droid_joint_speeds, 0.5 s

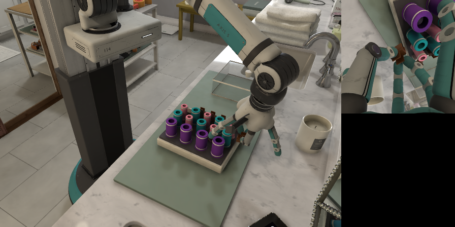R joints -1 59 59 9 75 -124, 702 46 138, -23 15 -96, -50 83 25, 15, tips 0 -15 146, 90 -29 145, 10 13 145, -9 12 145, -97 -32 142. Torso joints 771. Base. Camera 970 -501 672, -57 54 -62, 69 73 0

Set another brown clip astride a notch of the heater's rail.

[-0.06, -0.14, 0.23, -0.07, -0.18, 0.78, 1.00, 0.000, 0.000, 0.000, 0.000, 0.000, 0.000, 0.000, 0.000, 0.000, -0.002, 0.000, 0.000, 0.007, 0.003, 0.005, 0.000, 0.000, 0.000, 0.000]
